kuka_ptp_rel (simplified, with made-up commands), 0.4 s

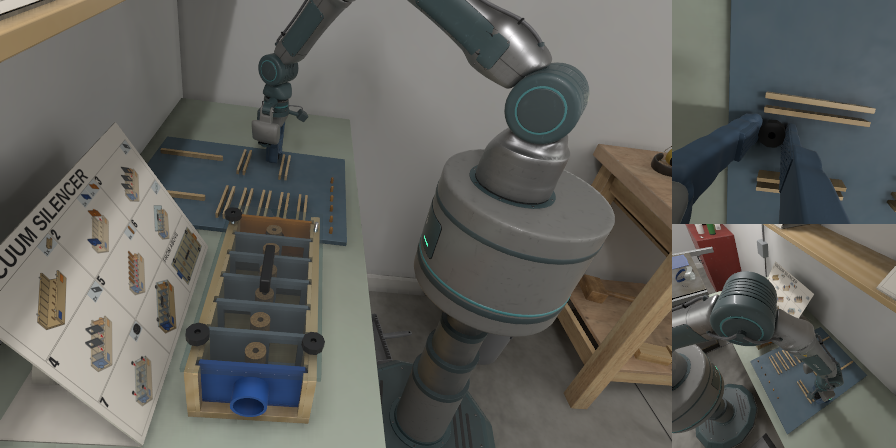R joints 26 59 87 0 34 -25, 586 -270 26, 0 0 -100, 2 100 0, 29. Torso joints 320. Base. Camera 353 820 621, 2 -81 -58, -98 -12 14

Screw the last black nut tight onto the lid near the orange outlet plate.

PTP_REL {A1 -0.01, A2 -4.47, A3 1.52, A4 -0.01, A5 2.94, A6 0.02}
GRIP(20.0)
